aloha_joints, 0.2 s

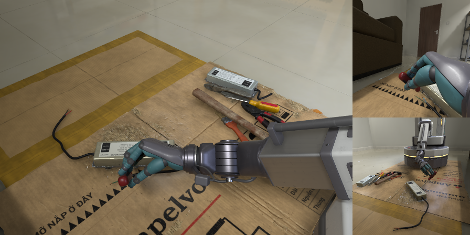R joints -10 54 90 132 -37 -106, 664 242 132, 36 73 -58, 83 3 55, 18, tips 9 25 127, 21 59 122, 9 57 123, -13 52 118, -28 57 108. Torso joints 10. Camera 325 434 655, 51 -53 -68, -72 -69 0
[-0.178, 0.949, 0.090, 2.301, -0.654, -1.842, 0.19, 0.009, 0.025, 0.127, 0.021, 0.059, 0.122, 0.009, 0.057, 0.123, -0.013, 0.052, 0.118, -0.028, 0.057, 0.108, 0.010]

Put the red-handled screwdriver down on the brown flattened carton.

[-0.179, 0.957, 0.086, 2.295, -0.651, -1.816, 0.03, 0.008, 0.040, 0.125, 0.021, 0.058, 0.122, 0.006, 0.047, 0.119, -0.012, 0.050, 0.117, -0.028, 0.057, 0.107, 0.010]
